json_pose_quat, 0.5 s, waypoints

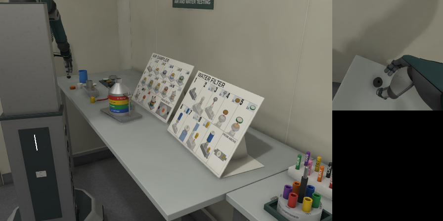R 745 -110 899, -1 0 -100, 98 -18 -1, 50, tips 15 14 124, 24 79 125, 6 79 125. Base. Camera -1514 -300 1412, 91 -22 -36, -24 -97 0
{"arm": {"position": [0.745, -0.110, 0.899], "rotation": [0.002, -0.767, -0.641, 0.003], "gripper": 0.050, "thumb": [0.015, 0.014, 0.124], "index": [0.024, 0.079, 0.125], "middle": [0.006, 0.079, 0.125]}, "base": [0.000, 0.000, 0.000]}

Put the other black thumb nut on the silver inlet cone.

{"arm": {"position": [0.746, -0.125, 0.895], "rotation": [0.002, -0.773, -0.635, 0.003], "middle": [0.007, 0.079, 0.125]}}
